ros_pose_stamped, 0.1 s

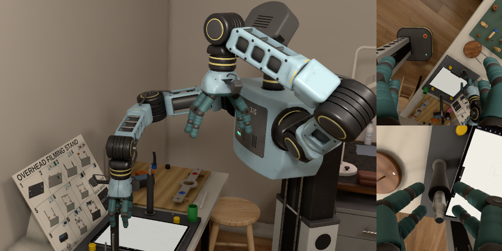R 487 -47 158, 0 0 -100, -35 -94 0, 37, tips 18 -27 131, 19 27 132, -19 26 131, -19 -26 131. L 312 236 512, 0 0 -100, 100 0 0, 112, tips 19 66 131, 19 -66 131, -19 -66 131, -19 66 131. Base. Camera 695 1155 820, -31 -91 -29, -95 31 4
right_pose: {position: {x: 0.4867, y: -0.0470, z: 0.1581}, orientation: {x: -0.984, y: 0.178, z: -0.001, w: 0.001}}
right_gripper: {position: 0.0369}
right_thumb: {thumb_x: 0.0185, thumb_y: -0.0265, thumb_z: 0.1309}
right_index: {index_x: 0.0186, index_y: 0.0265, index_z: 0.1315}
right_middle: {middle_x: -0.0186, middle_y: 0.0263, middle_z: 0.1308}
right_ring: {ring_x: -0.0186, ring_y: -0.0259, ring_z: 0.1307}
left_pose: {position: {x: 0.3120, y: 0.2361, z: 0.5123}, orientation: {x: 0.707, y: 0.707, z: -0.002, w: 0.000}}
left_gripper: {position: 0.1117}
left_thumb: {thumb_x: 0.0186, thumb_y: 0.0661, thumb_z: 0.1310}
left_index: {index_x: 0.0186, index_y: -0.0661, index_z: 0.1310}
left_middle: {middle_x: -0.0186, middle_y: -0.0661, middle_z: 0.1310}
left_ring: {ring_x: -0.0186, ring_y: 0.0661, ring_z: 0.1310}
base: {forward: 0.0000, left: 0.0000, turn_left: 0.000}

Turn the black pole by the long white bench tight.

right_pose: {position: {x: 0.4860, y: -0.0581, z: 0.1580}, orientation: {x: -0.993, y: -0.116, z: 0.000, w: 0.001}}
right_thumb: {thumb_x: 0.0186, thumb_y: -0.0269, thumb_z: 0.1311}
right_index: {index_x: 0.0186, index_y: 0.0264, index_z: 0.1316}
right_middle: {middle_x: -0.0186, middle_y: 0.0266, middle_z: 0.1308}
right_ring: {ring_x: -0.0186, ring_y: -0.0262, ring_z: 0.1306}
left_pose: {position: {x: 0.3120, y: 0.2362, z: 0.5123}, orientation: {x: 0.707, y: 0.707, z: -0.002, w: 0.000}}
base: {forward: 0.0000, left: -0.0002, turn_left: 0.000}
